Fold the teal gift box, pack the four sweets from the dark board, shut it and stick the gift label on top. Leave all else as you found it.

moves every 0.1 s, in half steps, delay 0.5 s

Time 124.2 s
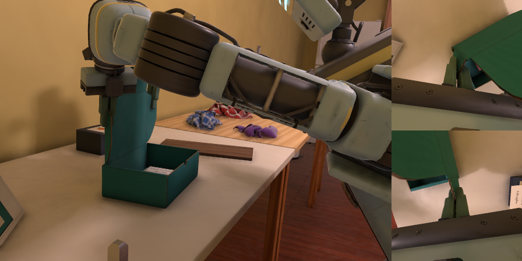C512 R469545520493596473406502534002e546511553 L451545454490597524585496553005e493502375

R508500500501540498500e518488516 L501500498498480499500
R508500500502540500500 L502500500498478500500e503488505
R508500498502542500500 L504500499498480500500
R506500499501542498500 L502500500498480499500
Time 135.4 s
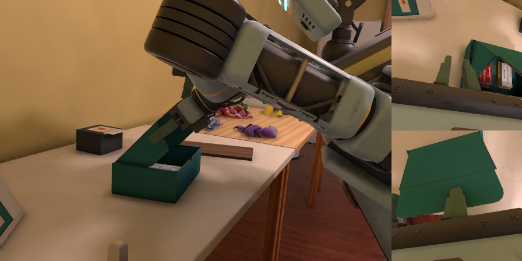C512 R495533490479598505524500597000e551490550 L478548441430569519524498597015e499495360

R527552493 L462518553496502466500
R523552494 L475520572494502467500
R519552495 L487522590492504469500
R517554496 L494524600490504469500
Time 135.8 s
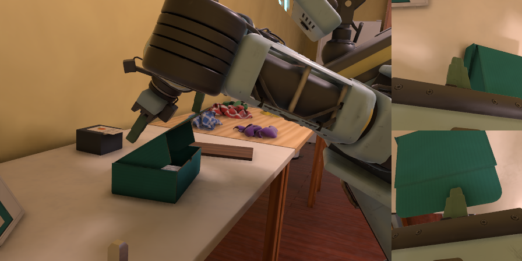C512 R503542489479598505524500597000e553492553 L465550444453585521525490596000e499499356

R514554497502500500500e494516501 L497526596489504474500e496518635
R512554499 L497528589490502476500e510520631
R508554498 L497532571489502482500
R504556499 L499538556487502491500
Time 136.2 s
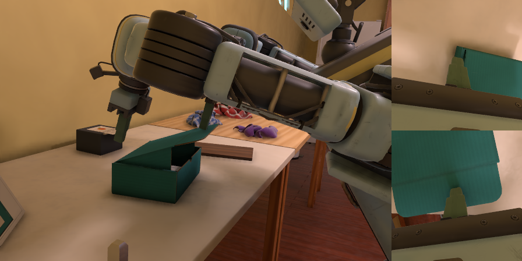C512 R509553487479598505524500597000e552496555 L458554456478596519524486596000e494503370

R502538500 L499548537485500498500
R502514500 L498550525486498503500
R500512500 L499534513491500504500
R496520501
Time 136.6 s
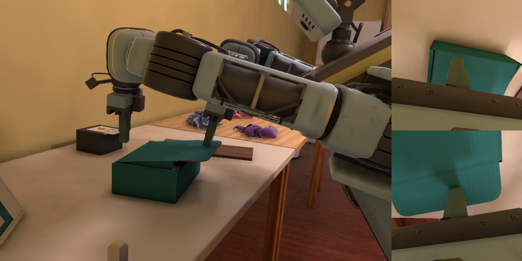C512 R512564487480598506524500597000e551501555 L457560476498599512524489596000e493507399

R494524501 L498506500500500500500
R492524502
R490528502
R489528505
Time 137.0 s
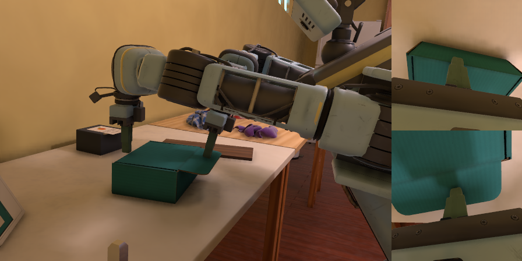C512 R512571486479598505524500597000e549505555 L457570484500600501524499597000e497514417

R491522504
hold
hold
R532492486
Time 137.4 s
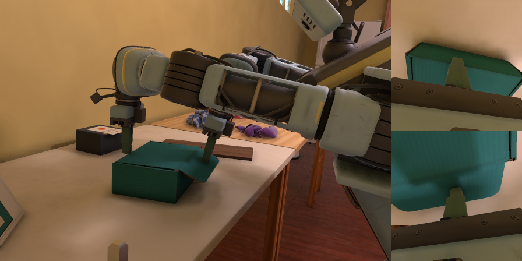C512 R512574487479598505524500597000e549507555 L457570484500600501525499597000e498514419

R562468468499500496500e502468491
R558450451499500494500
R538446445498500492500 L498504500
R518466463
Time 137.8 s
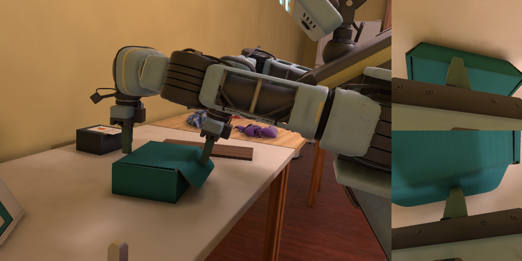C512 R511576487479598505524500597000e548508555 L457570484500600501525499597000e498514419

hold
R500500500
hold
R498498500
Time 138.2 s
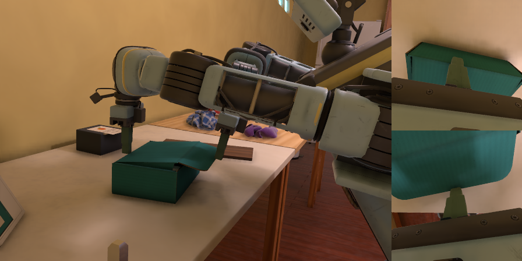C512 R521568479481598505524500597000e548503552 L457570484500600501525499597000e498514419

R493488504
R485478506
R479484507
R477496506
R483512504
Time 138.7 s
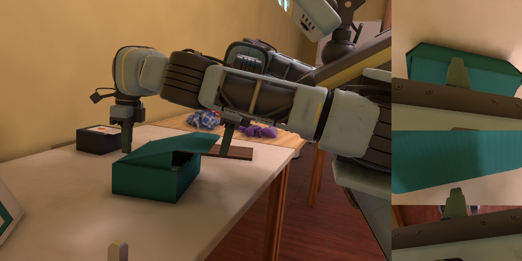C512 R522565476483598504524500597000e546500549 L457569484500600501525499597000e498514419

R488522503
R488528503
R486532503
R483528504
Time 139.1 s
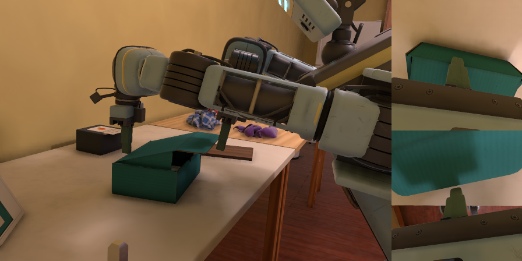C512 R520562477483598504524500597000e547500550 L457569484500600501525499597000e498514419

R477520508500502502500
R473510509501502504500e497502497
R469504508501500506500e500496498
R467502508502500508500
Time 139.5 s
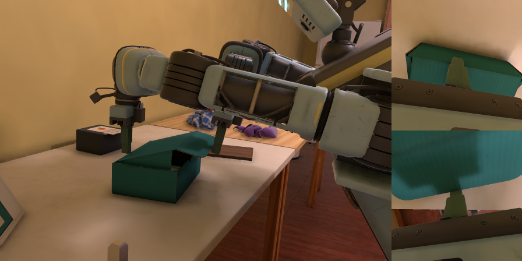C512 R517566478483599504524500597000e546502550 L457569484500600501524499597000e498514419

R465502509502500510500
R461500510503500512500
R461502510502500510500
R459500510502500510500
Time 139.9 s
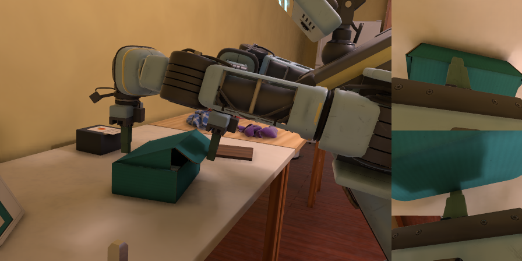C512 R514570479483598505525500597000e545505549 L457569484499600501524499597000e498514419

R457500511502500510500
R457500511502500508500
R459502510501500506500
R475510506e497502497
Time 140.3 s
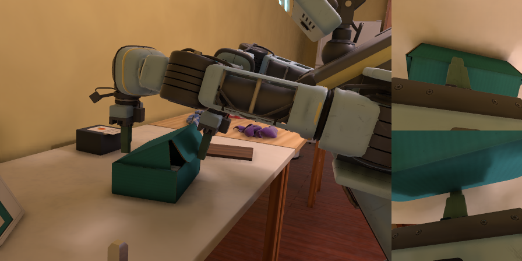C512 R507570480477597506524500597000e545504549 L456569484499600501524499597000e498514419

R492520502e498504499
R498524500
R500526502
R499518502
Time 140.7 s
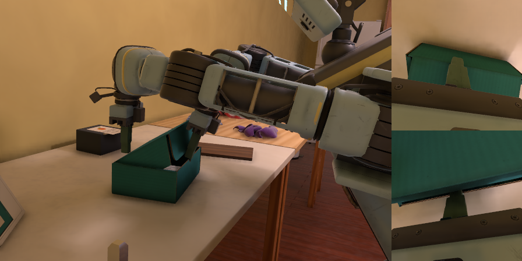C512 R499570482472596508524499597000e544505549 L456569484499600501524499597000e498514419

hold
hold
R497506503500502498500
hold
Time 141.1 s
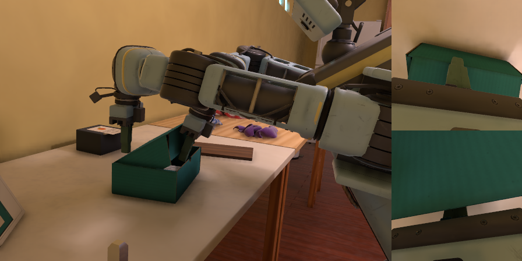C512 R496573483470595508524500597000e543507548 L457569484499600501524499597000e498514419

hold
L510474489509500496500
L521444476517500494500
L533430465523498494500
L551438463523500494500
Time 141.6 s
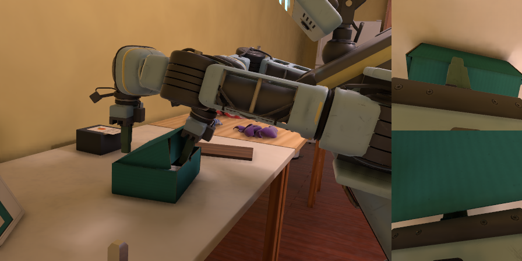C512 R496575483469595508524500597000e543508548 L457569484499600501524499597000e498514419

L555456466521500493500
L552476471515500494500
L544502479509500496500
L534522487506500499500
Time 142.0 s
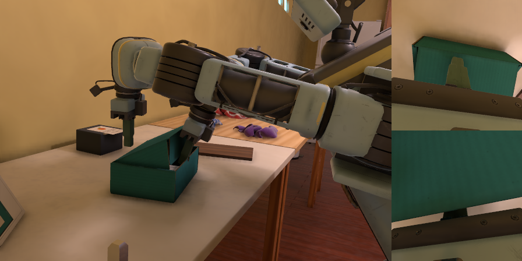C512 R496576483469595508525500597000e543508548 L459564482501600507524493597000e495511411

L525538492
R500498498 L519540493e497510488
R503488497 L513530495500500498500
R508472498
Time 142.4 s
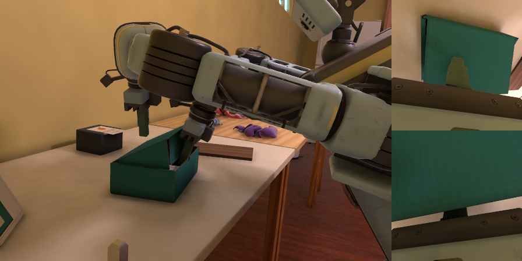C512 R496576483470595508525500597000e543508548 L471554474505597523524477594000e492507391

R514454497
R518446498
R527454510494500501500e527472524 L502506500
R535468526490500502500 L502512500
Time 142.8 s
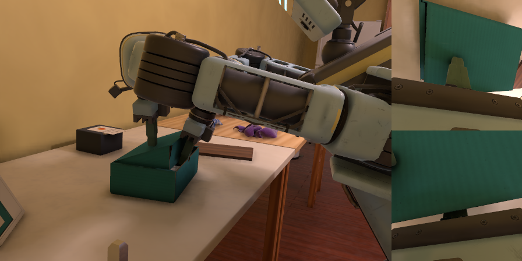C512 R496576483470595508525500597000e543508548 L476561473505597525524475594000e491509385

R542476535488500503500 L504516499
R541478531490498502500 L502516500
R523486519494498501500 L502520500
R508496506498500500500 L502526500
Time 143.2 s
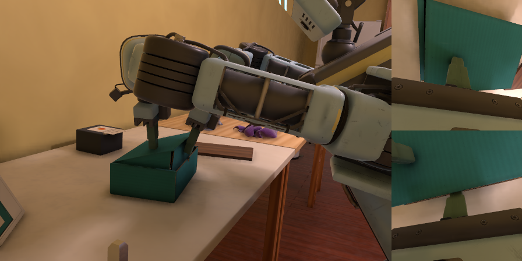C512 R500566482470595507524500597000e545504549 L476562473505597525523475594000e491509385

L502530500
L500526500
L498516500
hold
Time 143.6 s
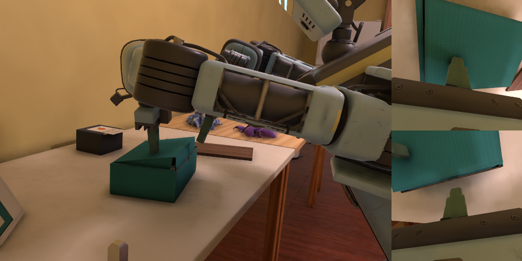C512 R508561489468595500524508597000e554502559 L477564472505597524523475594000e491510385

hold
R470492528513490501540 L491474496500496500500
R442482556523480502540 L483448488498494500500
R432478566527476502540e503486497 L468442477498494500500
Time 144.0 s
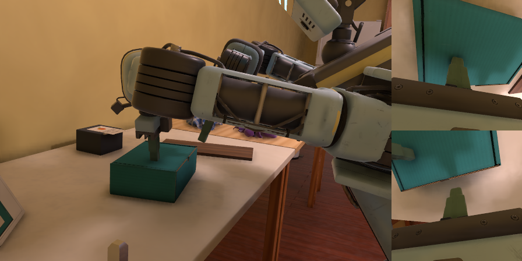C512 R508561489468595499524509597000e555502561 L478569472506597524523475594000e490513384

R434478568529476501537e503482495 L455454468498496500500
R434478566529474501500 L445464460496498501500
R431478564529474501500 L442470459496500501500
R431478564528476503500 L463482474
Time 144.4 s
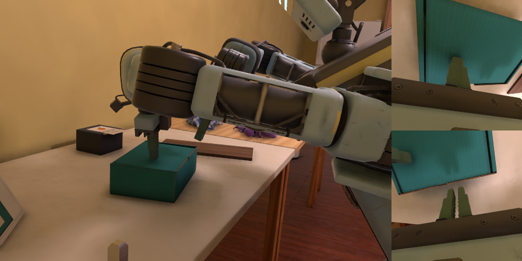C512 R504559493467594504519503598015e555502561 L476566472505597524522475594000e490512384

R431478564528476503500e496492491 L487494491
R432478566530476503500e493490487
R435480563530476503500e493494489
R440488558530476503500e492500492
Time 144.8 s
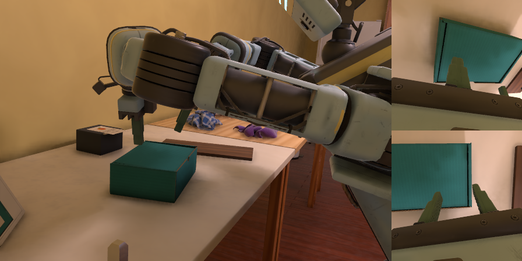C512 R489555507465592517500482598059e556499560 L466557464504597522520478595000e491508381

R445498553530476503500e490506492
R451510545528474503500e490508494
R456522540527474502500
R460524537530476503500
